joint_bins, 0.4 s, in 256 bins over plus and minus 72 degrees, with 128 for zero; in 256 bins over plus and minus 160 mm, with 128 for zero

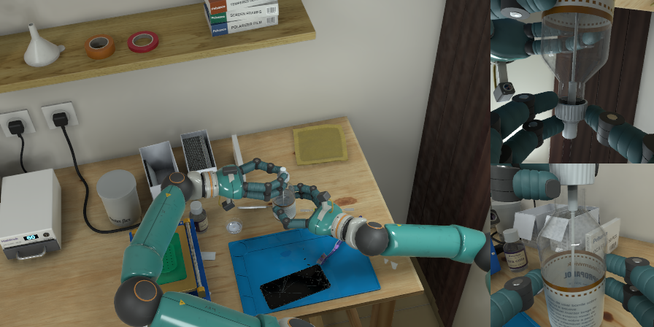R joints 122 22 -60 107 20 -56 149, 515 297 107, 49 85 -17, 87 -50 1, 47, tips 0 -31 145, 12 33 146, -12 33 146. L joints 96 131 -57 105 20 62 0, 521 313 192, 38 -91 -14, 92 39 -4, 18, tips 0 18 145, 12 -20 146, -12 -13 146. Torso joints 119. Camera -478 150 1315, 67 16 -73, 16 -98 -7

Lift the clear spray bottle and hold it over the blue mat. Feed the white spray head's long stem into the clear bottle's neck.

128 128 128 128 128 128 128 66 128 128 128 128 128 128 128 128 128 129 128 126 129 129 128 125 7 128 128 128 128 128 128 128 128 128 128
